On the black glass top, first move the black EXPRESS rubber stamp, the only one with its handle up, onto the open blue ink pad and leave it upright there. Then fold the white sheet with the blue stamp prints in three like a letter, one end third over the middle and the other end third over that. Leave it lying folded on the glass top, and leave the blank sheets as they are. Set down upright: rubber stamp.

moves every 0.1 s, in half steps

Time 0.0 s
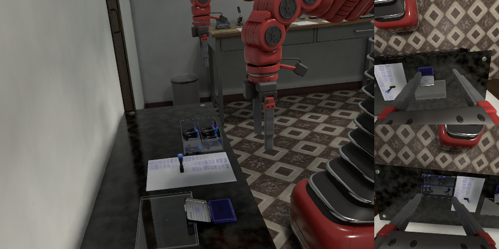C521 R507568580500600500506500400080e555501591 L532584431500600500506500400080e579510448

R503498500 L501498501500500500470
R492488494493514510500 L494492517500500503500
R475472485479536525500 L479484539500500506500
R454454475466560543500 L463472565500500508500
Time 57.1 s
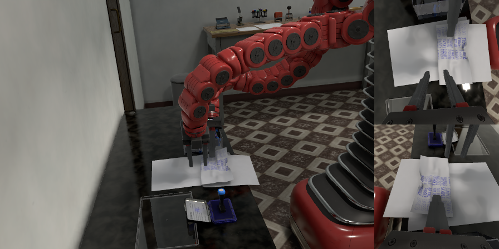C521 R506641524495577436400500508000e557591581 L492633496500595530600500499036e535545488

R500490500500498500500 L475504499506522500500e477540447
R497490500500494500500 L483502500506518503500e487526457
R493494498500488500500 L492498500507514510500e505520482
R489496497500482500500 L500496500508510517500e530530502
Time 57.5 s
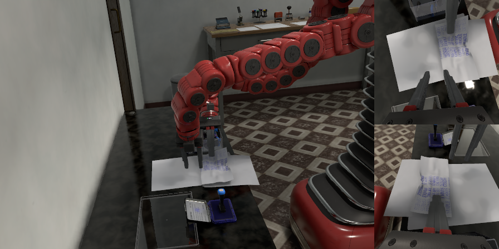C521 R505640524497577436400500506000e555589581 L489634496503594533599501489036e532550482

R489498497500478500500 L504494499509508521500e545544504
R487496495500476500500 L506492495509508521500
R489498497500478500500 L513496496509506521500
R490496498501484501500 L513494499509504521500e558540489
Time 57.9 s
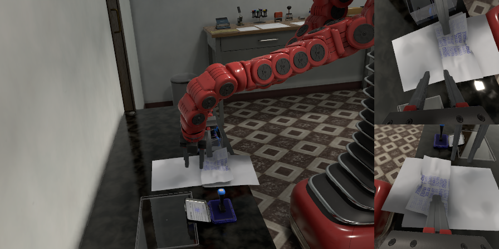C521 R503640523505576436400501493000e548584579 L489633495494592538598513485036e540556482

R494500500501488501500 L521496502509502521500
R497498500501492501500 L521492502508500523500
R496498498500494500500 L514486495508498526500e570532478
R499500499500494500500 L512484492508498526500e578542454
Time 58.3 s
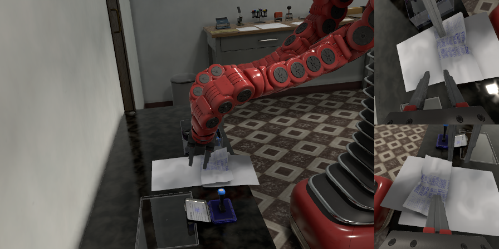C521 R502641523508577436401500487000e545581577 L492633495483589542596525486036e551562480

R499500499500494500500 L511482495508498526500e580552430
R500500500 L521486502509500524500e582554417
R500502500500496500500 L532488508512502527500e595552408
R501508501 L546490511517502533500e610554399
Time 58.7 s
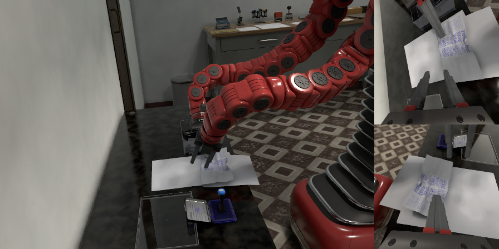C521 R502641523510576436401500485000e543580576 L494631494470584545591539487036e564569469

R503514500500498500500 L555492512520500539500e627554399
R503518500 L565492510523500542500e636560405
R503518500 L585496511521502546500
R501520501 L606500510518504551500e677582440
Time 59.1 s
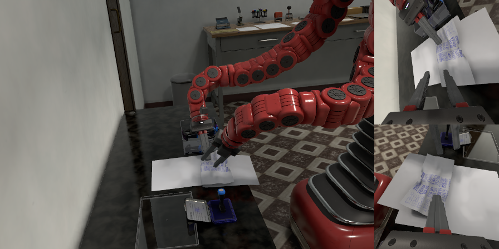C521 R502644523511576436401501484000e542580576 L503630495454572552581558491036e584577453

R501516501 L630506509514506553500e698596468
L643504511513506554500e709608503
L645504508510506554500e710606536
L644512507508506553500
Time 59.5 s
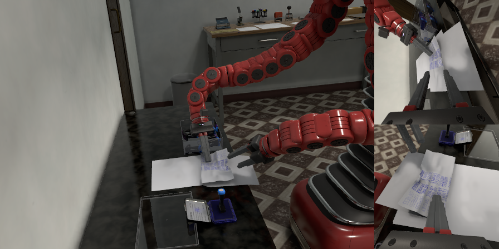C521 R502645523511576436401501484000e541579575 L525633497439554558562578493036e616591450

L623520505505504555500
L590528505504500557500
L555540512504492560500
L531556518504486560500
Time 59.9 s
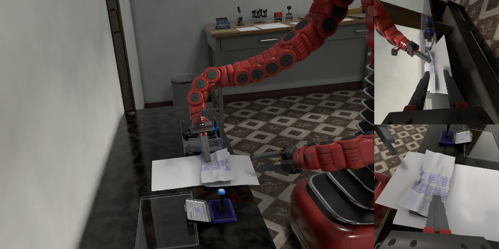C521 R502645523511576436401500484000e541579575 L542637498427532560537593495036e641607465

L519564526504482554500
L512564533501482548500
L508546531500486535500
L502526520
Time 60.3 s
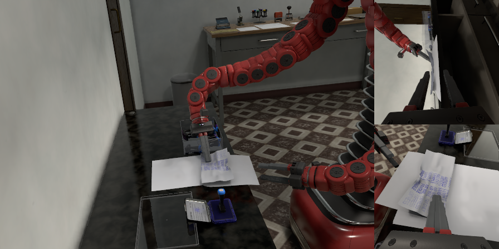C521 R502645523511576436401500484000e541579575 L545647502415509553511599501036e643620486

L501510510
hold
hold
hold
L500498500
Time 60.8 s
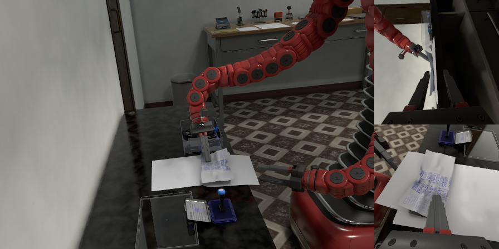C521 R502645523511576436401500484000e541579575 L545649503414506551507600500036e642621488

hold
R503500500
R503486500
R504474499
R507466496
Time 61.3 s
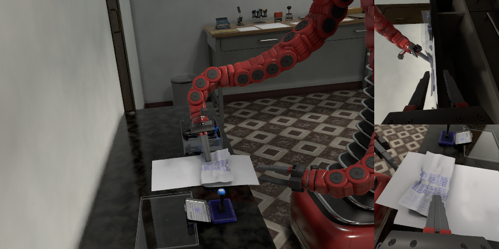C521 R502644523511576436401500484000e542579575 L544649503414506551507600500036e642621488

R516470491
R530480480 L496498504
R543492473 L488498508
R543498473 L474496516
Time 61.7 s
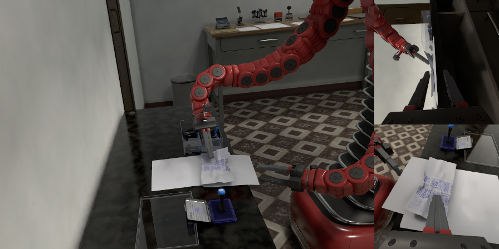C521 R506641521511577437401500484000e546582576 L544649504414506551507600500036e642621488

R535502478 L461494523
R522512485 L452494528
R513522493 L448494530
R506526497 L452494531
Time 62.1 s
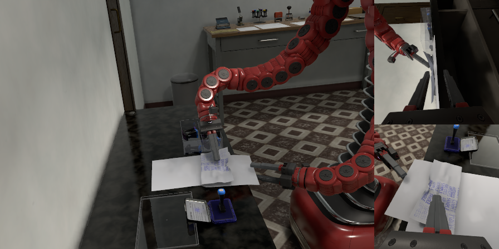C521 R510643518511577437401501484000e550586575 L537648508414506551507600500036e637622490

R504524499 L460494527
R503516500 L474496516499500501500
hold
hold
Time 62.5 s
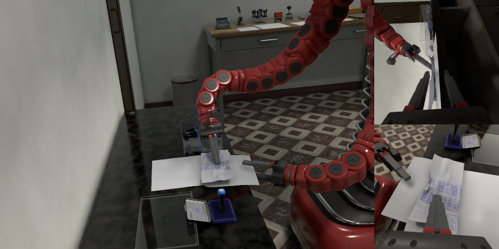C521 R510645518511576436401501484000e550587575 L532648511414505551506600500036e632622491

L499498501500500500464
hold
hold
hold
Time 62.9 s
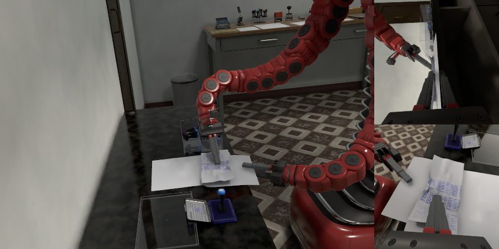C521 R510645518511576436401500484000e550587575 L532648511414505551506600500008e632622491

hold
hold
hold
hold
L499494499499500479500
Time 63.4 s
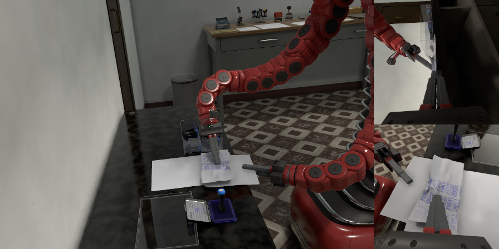C521 R510645518511576436401500484000e550587575 L532648511414505551506600500002e632622491

L497486497500500456500e526468443
L496476498500500442500
L493466501500498439500e499440394
L489458505502498443500
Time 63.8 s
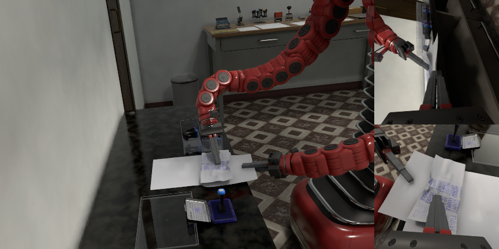C521 R510645518511576436401501484000e550587575 L531646510421532552536593499002e635616480

L487454510502498443500
L483456511503498434500
L480464505502498418500
L475470494500498407500
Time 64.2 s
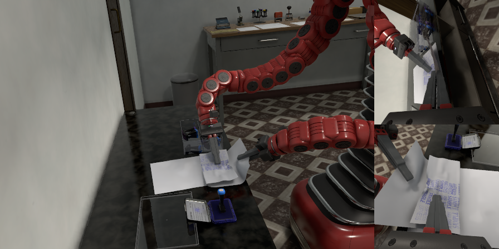C521 R510645518511576436401500484000e550587575 L529639513437557553567575500002e624607470

L472474485499498402500
L471480486497498404500e285432488
L472484494498500408500e288420483
L472488499500500412500e297410483
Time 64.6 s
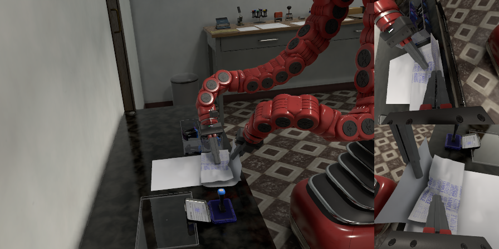C521 R510645518511576436401500484000e550587575 L523637511472581552594533500002e593598468

L470488501498500419500e313404495
L469486502498500431500e336408512
L473486503499500443500e365418523
L481488504498500463500e409440526
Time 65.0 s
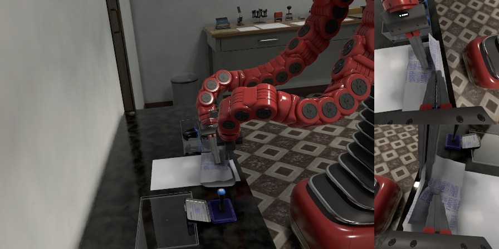C521 R510645518511576436401500484000e550587575 L519636511504586552600496499002e566584468

hold
L498494504499500493500
hold
hold
hold
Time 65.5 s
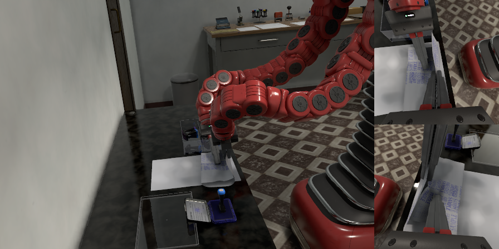C521 R510645518511576436401500484000e550587575 L518636511509586551600490499002e561579471

hold
R500486500
R497472503
R487466504500502500500
R477470508500506500500
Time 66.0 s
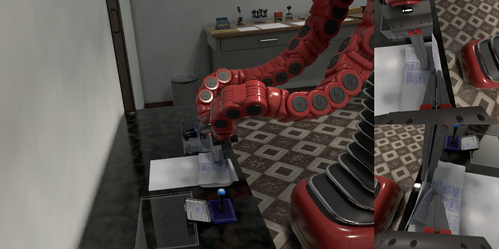C521 R509643518511576436401500484000e550586575 L518636511509586551600490499002e561579471

R454482513500512500500
R437492518500518500500
R440504518500518500500
R457512513
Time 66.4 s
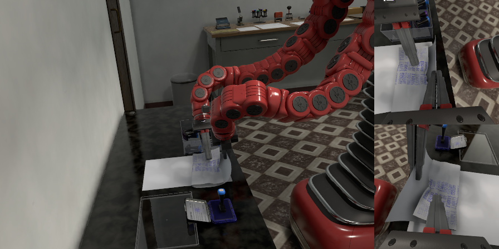C521 R501641520506576436400501492000e545582576 L518636511509586551600490499002e561579471

R477524508501506501500 L500498500500500497500
R490530504 L497500500500500494500
R497526503 L487504498500500489500e461472526
R499514501 L480506499500500483500
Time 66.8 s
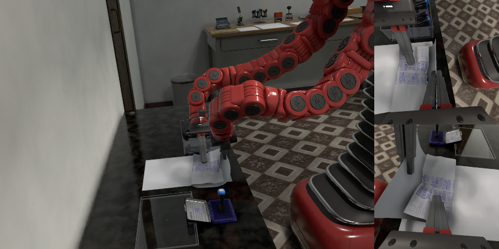C521 R498645521504576436400501494000e543581575 L517636511511585551599488499002e559578472

L475508499499498479500
L476506501498498480500
L480510502498500483500
L486510502498502486500
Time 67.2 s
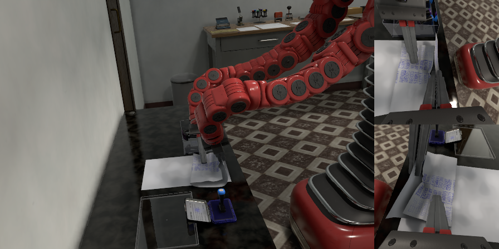C521 R498645521504576435400500494000e543581574 L513638511520583552597477500002e548570479

L487510504499502490500
L492506500499502493500
L497504500
hold
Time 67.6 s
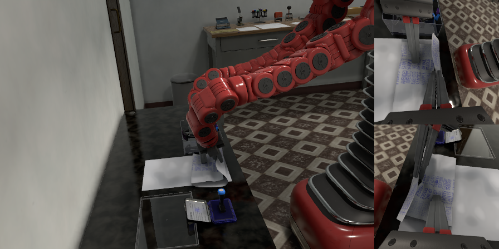C521 R498645521504576435400500494000e543581574 L511639511524582552596472499002e540564482

L501500499499500499500
hold
hold
hold
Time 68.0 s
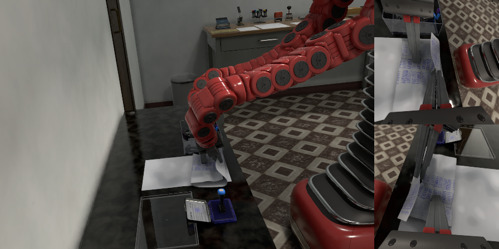C521 R498645521504576435400500494000e543581574 L511640511525582551596471499002e539564482

L497492503500500508500e505486517
L491488503500502517500e512470530
L487484504501502524500e514456539
L483484502499504525500e512450536
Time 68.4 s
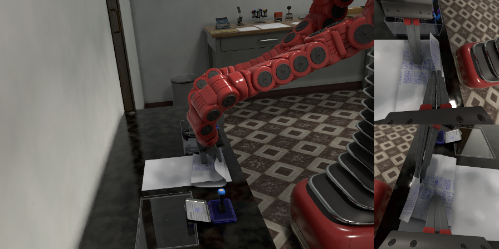C521 R498645521504576435400500494000e543581574 L510639511520584551597478499002e541560486

L479488504499502525500e508464529
L480494502498502521500e508480520
L482498501500500517500e507492510
L483498500500500514500e503496506
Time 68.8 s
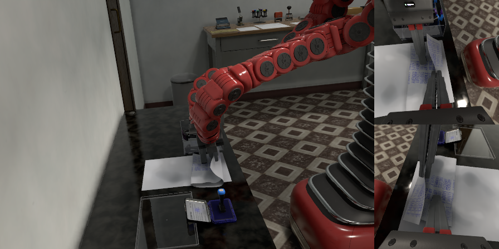C521 R498645521504576435400500494000e543580574 L507638511510586551599490498002e542555489

L487498501
hold
hold
hold
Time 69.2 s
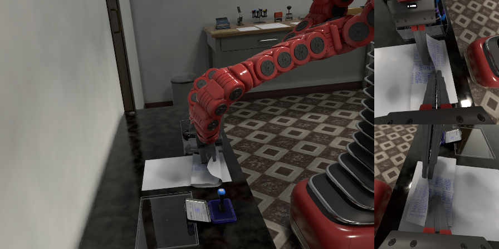C521 R498645521504576435400500494000e543581574 L505638512507586551600494498002e543555490

hold
R503502500 L506496500
R501498501 L511494500500500497500
R498480510 L516494502500500494500
R494460514 L518494502
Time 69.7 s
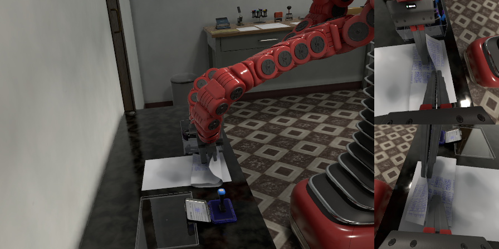C521 R498645522504576436400500494000e543581575 L506637512507586551600493498002e543554490

R488448517 L516494502500500494500
R481452512500502500500 L514494500
R467468506500506500500
R453484497500512500500
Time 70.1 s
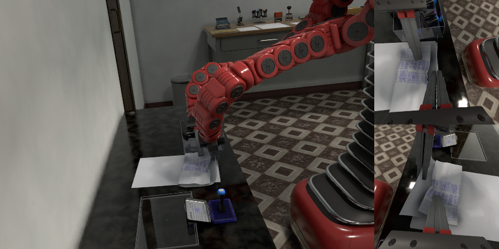C521 R495639524503577436400500495000e541577576 L508637512509586551600490498002e543554490

R447492490500516500500e461462482
R448498489500518500500
R465498492
hold
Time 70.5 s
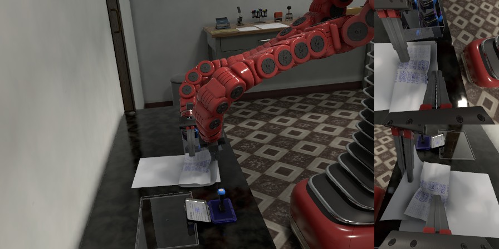C521 R487638522498576435400501503000e536571574 L508637512510586551599490498002e543554490

R494500500
hold
hold
hold
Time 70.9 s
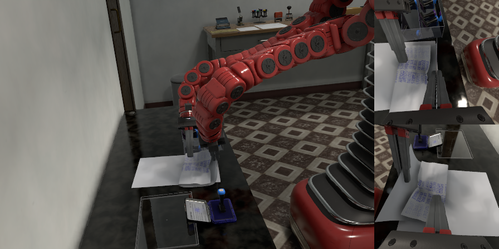C521 R486638522497577436400501505000e535571573 L508637512510586551599490498002e543554490

R504496519511498500500
R505498537524496499500
R506498553533496500500
R507500557535494500500
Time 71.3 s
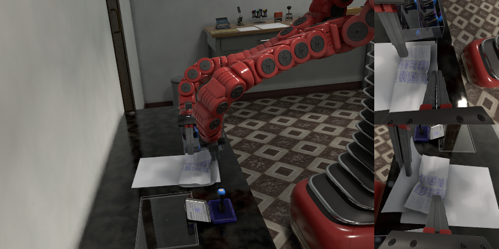C521 R486638528499583445400500503000e535570573 L508637512510586551599490498002e543554490

R507506545527496499500
R506514530
R505524517
R504534510
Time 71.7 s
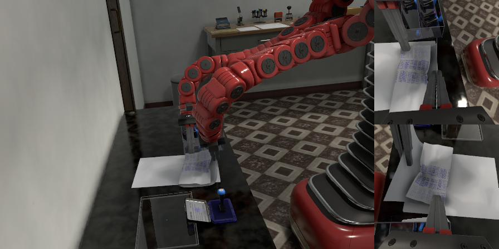C521 R487641533500588453400501501000e536569571 L508637512510586551599490498002e543554490

R504538507
R504536504
R504522502
R511512500501498501500
